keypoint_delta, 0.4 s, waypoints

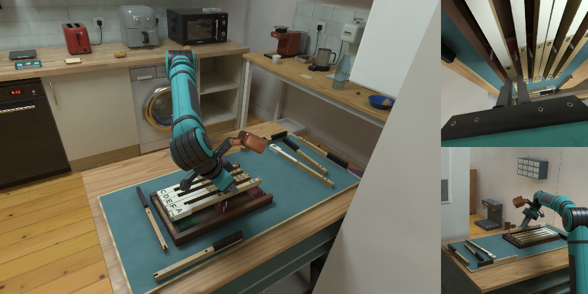R 59 544 602, 50 81 31, -53 1 85, 12. Camera 1520, 2 55 83, 100 -4 0

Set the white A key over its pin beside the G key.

R500511500494500509506500490
